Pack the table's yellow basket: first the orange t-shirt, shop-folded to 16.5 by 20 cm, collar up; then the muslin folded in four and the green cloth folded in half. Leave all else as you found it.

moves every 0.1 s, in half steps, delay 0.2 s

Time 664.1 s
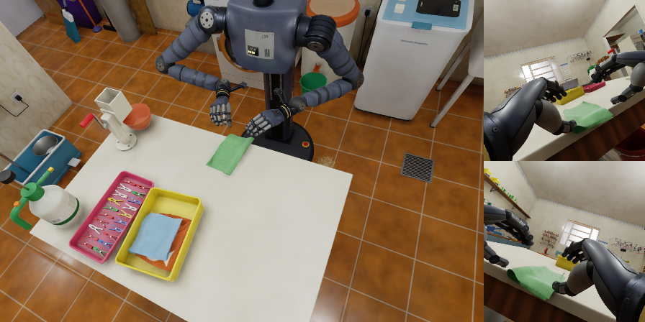C557 R454733447513546412483414453057t515511624i521583625m504584625r487583622l472585609e379715530 L482733436423551461533584544057t515489624i521417625m504417626r487416622l473414609e593737508

R513528512477500508500 L504532516478486518500
R518536503477502508500e529534482 L499538510476488516500e421500566
R521544498477504508500 L496544505474492515500
R521548494478506510500 L489548501475494513500
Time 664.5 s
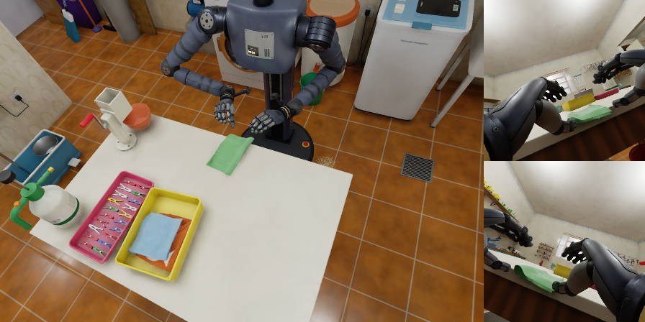C557 R457738450510530405487406469057t515511624i521583625m504584625r487583622l472585609e384722529 L483739439423533445517593532057t515489624i521417625m504417626r487416622l473414609e577736529

R514546488481506509500 L485542493476496511500e463524476
R502528473486502506500 L481524480483498507500e487526454
R491510462 L481508465e499524448
R486500462 L485502466e503518457
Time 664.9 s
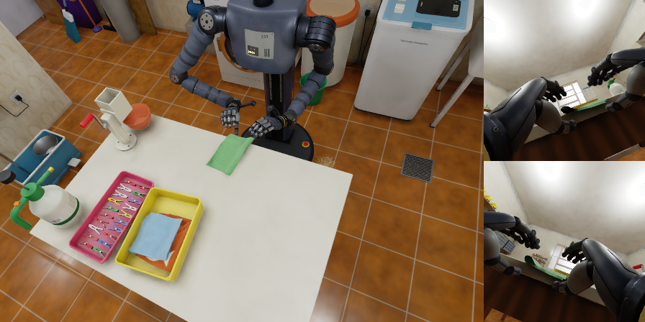C557 R460747447506516402492402483057t515511624i521583625m504584625r487583622l472585609e391729525 L480747438423517439508598517057t515489624i521417625m504417626r487416622l473414609e568740526

R489500474 L489500476e503512470
R495500488 L495498488
hold
L500500500
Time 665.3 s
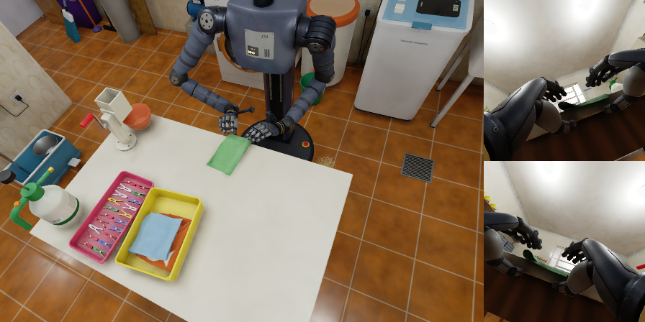C557 R458747441506516402493402483057t515511624i521583625m504584625r487583622l472585609e391728522 L477747432423516439508598516057t515489624i521417625m504417626r487416622l473414609e568743519

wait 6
Rt500503500i500496500m500497500r500496500l500497500 Lt500497500i500503500m500504500r500503500l500503500
Rt500505500i500495500m500495500r500495500l500496500 L500498500t500496500i500505500m500505500r500505500l500504500
Rt500505500i500495500m500495500r500495500l500496500 Lt500496500i500505500m500505500r500505500l500504500
R500498500t500504500i500495500m500495500r500495500l500496500 L500498500t500496500i500505500m500506500r500505500l500504500
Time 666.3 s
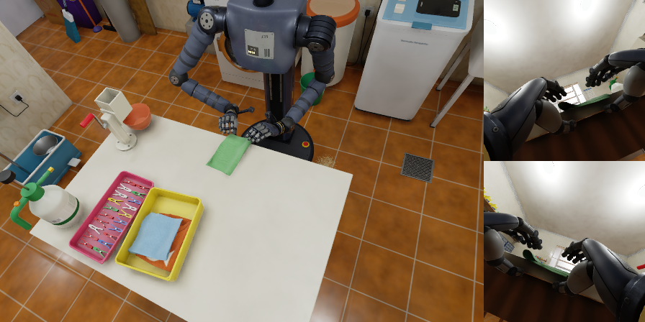C557 R458747441506516402493402483055t515512624i521581625m504582625r487581622l472583609e391728522 L477747432423517439508598516054t515488624i521418625m504419626r487418622l473416609e568743519

Rt500504500i500495500m500495500r500494500l500496500 L500498500t500496500i500505500m500506500r500505500l500504500
Rt500504500i500495500m500495500r500494500l500496500 L501498498t500496500i500505500m500506500r500505500l500504500
Rt500504500i500495500m500495500r500494500l500496500 L501498498t500496500i500505500m500506500r500505500l500504500
Rt500504500i500495500m500495500r500494500l500496500 Lt500496500i500505500m500506500r500505500l500504500
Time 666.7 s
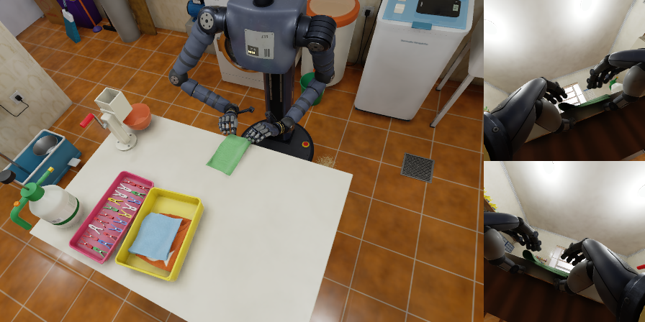C557 R458746441506516402493402483043t515517624i521575625m504576625r487574622l472578609e391728522 L477747432423517439508598516043t515483624i521425625m504426626r487424622l473421609e569743519

Rt500504500i500495500m500495500r500494500l500496500 Lt500496500i500505500m500506500r500505500l500504500
Rt500504500i500495500m500495500r500494500l500495500 Lt500496500i500505500m500506500r500505500l500504500
Rt500504500i500495500m500495500r500494500l500495500 Lt500496500i500505500m500506500r500506500l500504500
Rt500505500i500495500m500495500r500494500l500495500 Lt499496500i500505500m500506500r500506500l500504500
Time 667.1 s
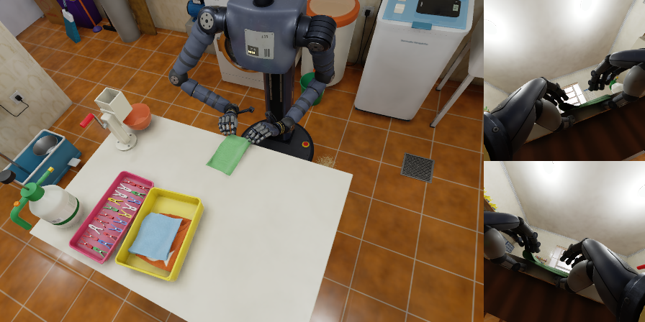C557 R458746441506516402493402483032t515522624i521569625m504569625r487567622l472573609e391728522 L477747432423517439508598516031t515478624i521431625m504433626r487430622l473426609e569743519

Rt500505500i500495500m500495500r500494500l500495500 Lt499495500i500505500m500506500r500506500l500505500
Rt500505500i500495500m500495500r500494500l500494500 Lt500495500i500505500m500506500r500506500l500505500
Rt499505500i500495500m500495500r500494500l500494500 Lt500495500i500505500m500506500r500506500l500505500
Rt499505500i500495500m500495500r500494499l500494500 Lt500495500i500505500m500506499r500506500l500505500
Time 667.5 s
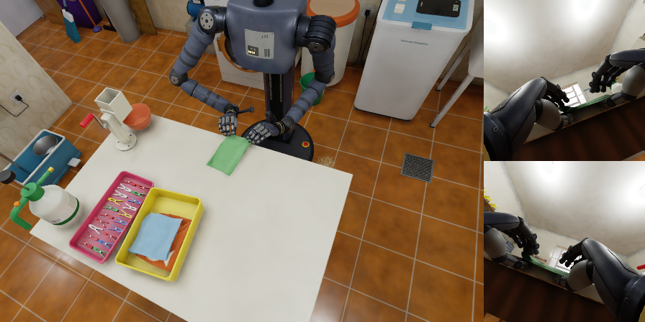C557 R458746441506516402493402483021t516527625i521563625m504563625r487559622l472567609e391728522 L477747432423517439508598516020t515473624i521437625m504440626r487438622l473432609e569743519

Rt500505500i500495500m500495500r500494499l501494500 Lt500495500i500505500m500506499r500506500l500505500
Rt500505500i500494500m500495500r500494500l501494500 Lt500495500i500506500m500506500r500506500l500505500
Rt500505500i500494500m500495500r500495500l500494500 Lt500495500i500506500m500505500r500506500l500505500
Rt500505500i500494500m500495500r500496500l500494500 Lt500495500i500506500m500505500r500506500l500505500
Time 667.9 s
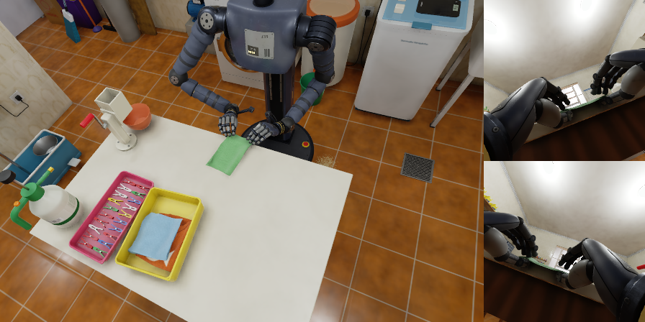C557 R458746441506516402493402483009t515533625i521557626m504557625r487552621l472559610e391728522 L477747432423517439508598516007t515467625i521443626m504448625r487445622l473438609e569743519

Rt500505500i500494499m500495500r500499500l500494500 Lt500494500i500506499r500505499l500505500
Rt500506500i500494499m500495500l500494500 Lt500494500i500506499l500505500
Rt500507499m500494499 Lt500492499m501503498l500506500
Rt500507499i499497499m500497499r501498499 L498502499t501489497i499507498m501506497l500506500
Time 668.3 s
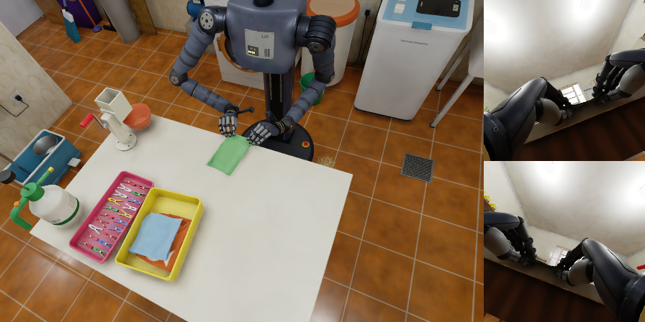C557 R458746441506516402493402483000t515537625i521551626m504552626r487549622l472552610e391728522 L477746432423516439508598516000t515464625i521449626m503450627r487451622l473444610e569743519

Rt502519493i498490496m501493496r501497499 Lt502475490i498513495m501510495r501503499
Rt503532486i498484492m501490494r501496498 Lt504464482i497520491m502514493r501505498
Rt505540479i497478489m501487492r501495497 Lt505462480i498522490m502515492
Rm501487493 Lm504514492r501505498
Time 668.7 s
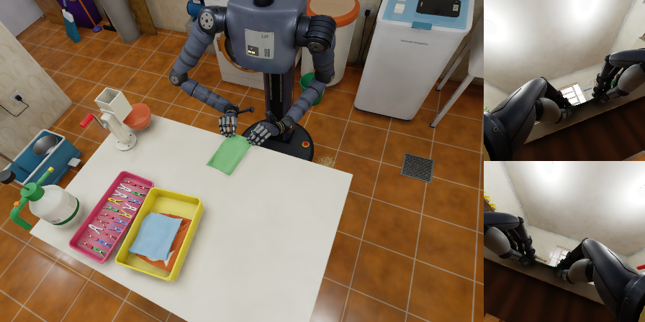C557 R458746441506516401493402483000t514537626i521550626m504552627r487549622l472549610e391728522 L477746432423516439508598516000t514463625i520450626m502449627r487451622l473451610e569743519

Rt506538480r501496498 Lt505462480
hold
Lr501505498
L501502498
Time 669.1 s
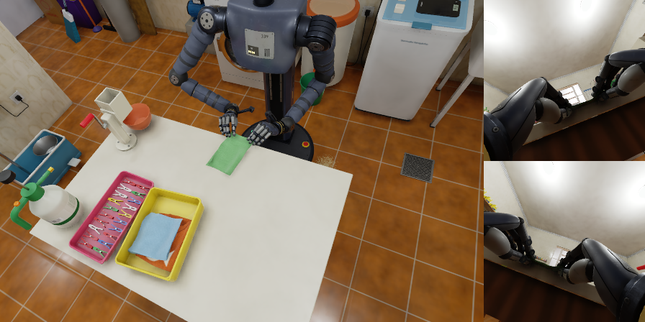C557 R458746441506516401493402484000t513541624i522551626m501552626r488547621l472549610e391728522 L477746432423516439508598516000t515462625i521450625m502449627r487453622l473451610e568743519

R498500499 L501498498
R498494499 L498494499
R498486499m504488494 L498486499502500501500
R496480499502502499500 L499480498
R496474499t505528487i497482492m502491495r500501500 L499474498502500501500
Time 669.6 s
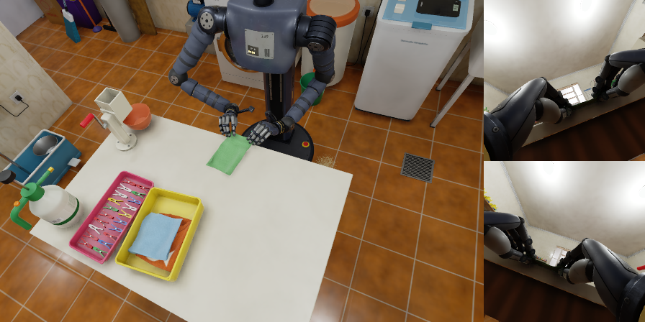C557 R458745441506516402493402483000t513541624i522551626m502550626r488545620l472549610e390727522 L477745432423517439508598516000t515462625i521450625m502450627r488456621l473451610e569743520

R497472497502500499500t504522491i497485494m499492496 L499470498504500499500
R497470497505500497500t504526488i497483492m499491495 L497468497506500500500
R495470496507500496500t505529486i497481491m501490495 L497468495507500498500
R495472494507500496500t504522491i497486494m501492496r499502501 L497472495507500498500t503470486i498517492m503510495r500499500
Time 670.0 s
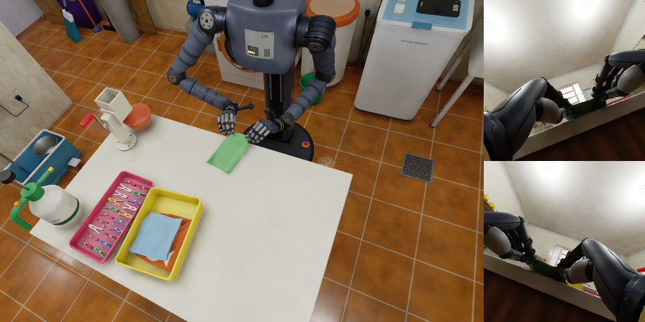C557 R457740440506518402492402481000t514541624i523551626m504551626r489545620l472549610e388725523 L477740432423519439509598519000t515462625i521450625m502451626r488458620l473451610e570743520

R495476494505500497500t503517494i497487495m501493497 L499476496507500498500t502478492i499513495m502507497r500498501
R497482497504500499500t503521491i496486494m501492496 L499482496505500497500t502477491m501508496
R499488498504500499500t503518493i496488495m500493496 L499488496503500497500t500480493i497512495m499508496r500498501
R501494498502500499500i498487495m500493497 L499494498
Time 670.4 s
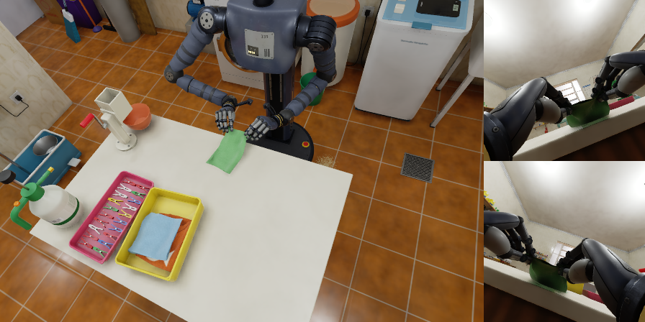C557 R456734439506523403489403476000t513541624i523551626m504551626r488547621l472549610e386723524 L476734430423523441510597524000t517462625i524450626m505450627r488456620l473451610e571742520

R500498500
Rt504521492i498485494m501492497r500499500 Lt501477491i499515494m501506497
Rt504518494i498487495m501493497 Lt501481493i500514495m501505498
Rt504518493
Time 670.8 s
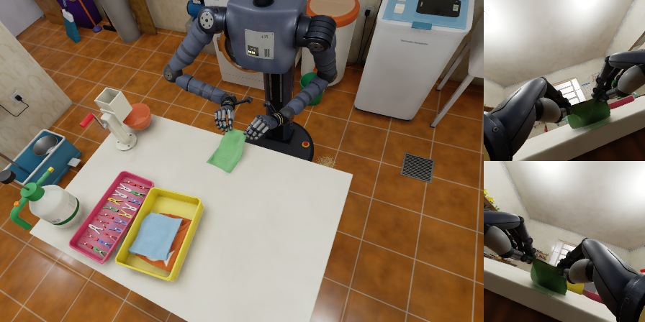C557 R456733439506525403489404475000t513541624i522551626m503550626r488547621l472549610e386723524 L476733430423524441511596525000t516461625i520448626m504453625r488455621l473451610e571743519

hold
Rt504519493 Li496512495m500504497
R500498500 L500498500
R498494499 L499494498502500499500
R497488497502500499500e492490493 L497488495504500499500
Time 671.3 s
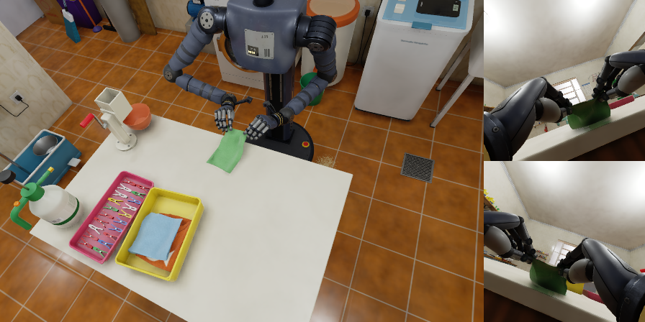C557 R456733439506525403489404475000t513541625i522551626m503550627r488546621l472549610e386723524 L476733430423524441511596525000t516461625i522449626m504454625r488455621l473451610e571743519

R494480492507500498500 L496480493505498497500
R492474491507500496500 L495474490507498496500
R491468489507498496500 L493468489507500496500
R491466489507498496500 L493466488507500496500t501480492
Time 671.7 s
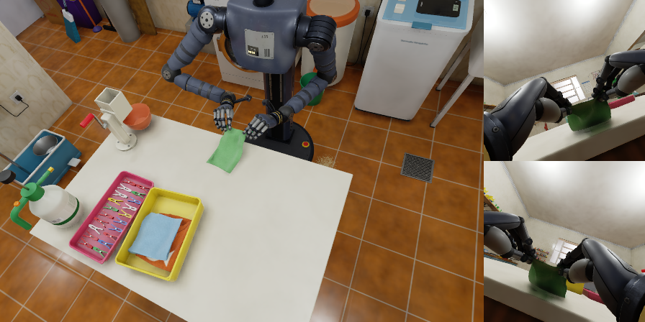C557 R455729437507528404487405471000t513541625i522551626m503550627r488546621l472549610e384720523 L475729429424528441513595529000t516461625i522449626m503454625r488455621l473451610e571743518

R490466486509500497500t504521492i498486494m502492496 L492466485509500497500t501477490i497515494m501505497r500501500
R488466484509500497500t505525489i497484493m502491495r501499500 L490466484509500497500t501479492i498513495m501504498
R488466484507500498500t505528487i496482492 L491468483507500496500t502477490i499515494m501505497
R488468484507500498500t504531485i494482492m500489494r500498499 L491468483507500496500t502473488i500518493m501506497r500500499
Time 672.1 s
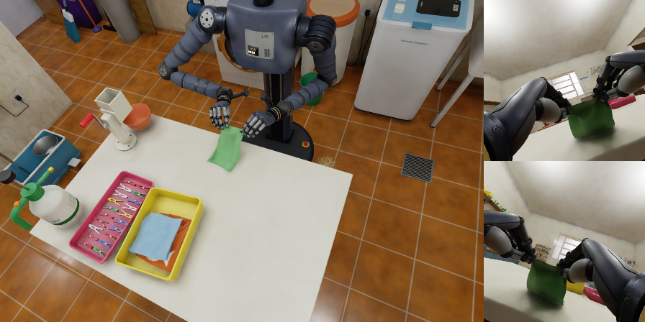C557 R453722434508534406484408465000t514541625i525550626m504551627r488546621l472549610e381717523 L472722426425534443515592535000t516461625i519448626m503454625r488455621l473451610e570745513

R486468483507500496500t504527488i494485493m500490495r500499499 L489468482507500496500t500477491i497515494m501504498
R486468483507500496500t504524490m501491496 L489470482507500498500t499479492i495513495
R488474484507500498500t506527488i498482492m503491495e489480488 L489474482507500498500t500475489i495515493m501503498
R488478486505500497500t507531485i500480491m502489494e491480487 L492478485t501472487i496517492m501504497
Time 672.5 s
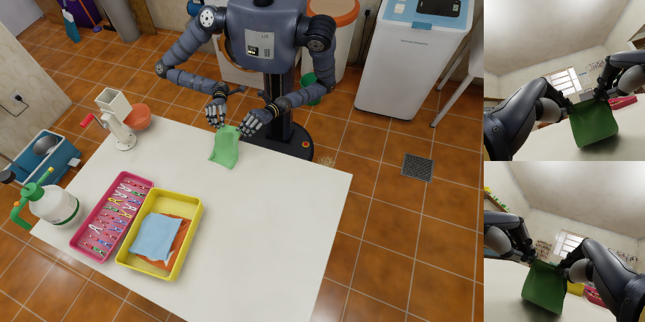C557 R450716431509539408482410460000t511542624i519551626m503550627r488544620l472549610e378713521 L470716422426539446518590540000t518461625i523449626m504456624r488456620l473451610e568747505

R491484489t508534483i499478490m502488493 L495482488502500499500t502469485i497520491m501505497
R494488494502500501500t507536481i497477489m502487493 L496488493502500499500t503466482i497522490m501506496r500501500
R497494497502502501500 Lt503464481i497524489m501508496
Rt507535481
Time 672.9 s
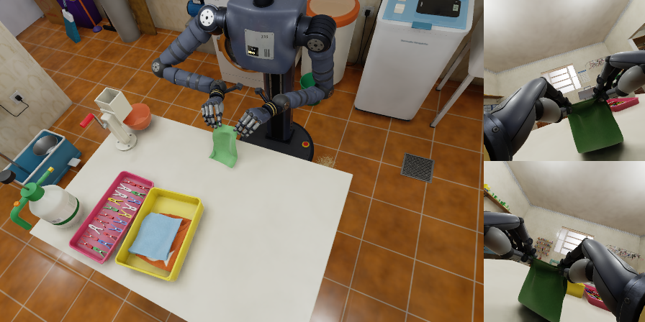C557 R449712428510542410481412457000t513542624i521550626m506551627r488544620l472549610e377710519 L468712419426542447519588543000t517460625i521448626m505455624r488456620l473451610e565749499

Lr500501500
Rt506532483i497480490 Lt502467483i497521490m501506497
Rt506535481i497478489 Lt503464481i497523489m502506496
hold
Rm498486492
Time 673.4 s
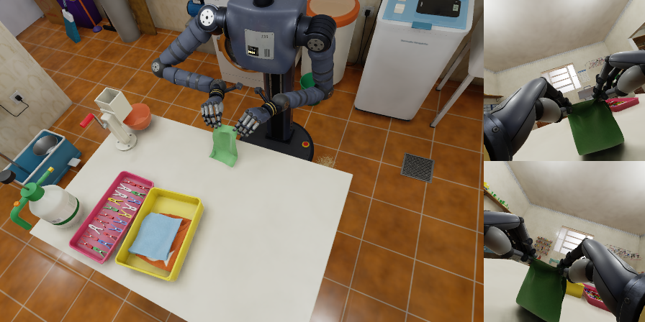C557 R449712428509542410481412457000t513542624i522551626m507552627r488544620l472549610e377710519 L468712419426542447519588543000t517460625i522448626m503457624r488457620l473451610e565749499

R498498499 L501496498
R495490496t506535481 L499490496502498499500
R492480493502498499500 L495480490
R487470488507498498500 L490470486505500497500
R482462482507500496500 L487462481507500496500
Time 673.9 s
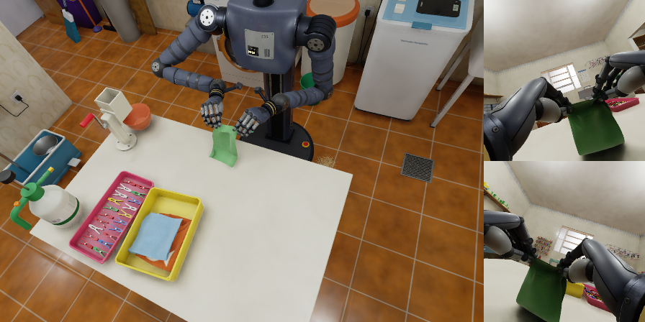C557 R448711428510542410481412457000t514542624i522551626m508552628r488544620l472549610e376709519 L468711419427543447519588544000t517459625i521448626m503456624r488457620l473451610e563749497

R478456477507500496500 L484454476507498496500e467502429
R475452473509498498500 L481450473507498496500e472498408
R473450471509498498500 L478450470507498496500e476490394
R473450471507498498500 L478452468507498496500e479480391
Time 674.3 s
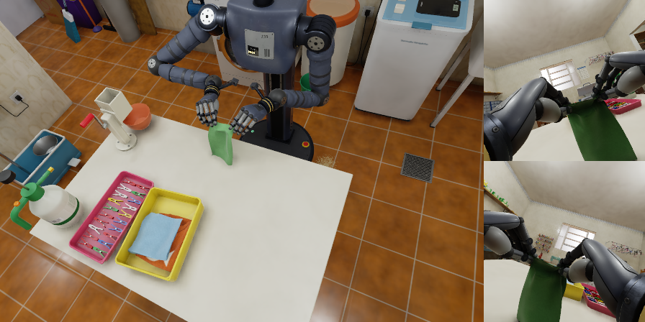C557 R445703423511547412479415452000t514543624i522551626m508552628r488544620l472549610e373702517 L464702415428547449521585548000t517459625i521448626m503456624r488457620l473451610e556750483

R471452470505498497500 L476454468507498496500e481472392
R469454470505498497500 L476454470505498497500e482464392
R470456468507500498500 L474456467505498497500e483458397
R469458465507500498500 L473458465505498497500e484450401
